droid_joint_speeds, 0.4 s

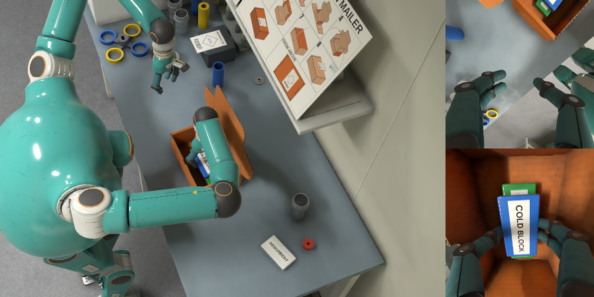R joints 97 39 -83 103 88 -80 79, 417 -25 37, 0 -1 -100, 100 10 0, 52, tips 0 -33 145, 12 35 146, -12 35 146. L joints 143 75 -119 126 -61 69 -76, 360 196 196, -1 0 -100, -76 -65 0, 45, tips 0 31 145, 12 -30 146, -12 -30 146. Torso joints 466. Base. Camera 71 -927 1662, 22 48 -85, 94 -35 4

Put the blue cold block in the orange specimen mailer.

[0.00, 0.00, 0.00, 0.00, 0.00, 0.00, 0.00, 0.44, 0.000, -0.100, 0.022, 0.000, 0.087, 0.015, 0.000, 0.083, 0.014, 0.00, 0.00, 0.00, 0.00, 0.00, 0.00, 0.00, 0.65, 0.000, 0.000, 0.000, 0.000, 0.000, 0.000, 0.000, 0.000, 0.000, 0.000, 0.000, 0.000, 0.000]
